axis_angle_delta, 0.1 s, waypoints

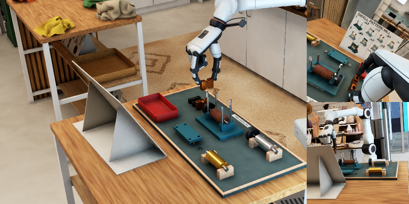R 585 -9 162, -3 12 -99, 96 29 1, 28, tips 21 33 177, 22 100 178, 9 64 89, -15 61 79, -31 59 72. Camera 970 1722 994, -9 -88 -46, -99 14 -8

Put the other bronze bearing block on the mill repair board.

position: 0.1 -0.8 -7.4; rotation: -0.88 0.26 0.40 0.8; gripper: 1.2; thumb: 0.1 2.0 -0.5; index: 0.2 -1.8 -0.5; middle: 0.0 0.0 0.0; ring: 0.0 0.1 0.0; little: 0.1 -0.1 0.1
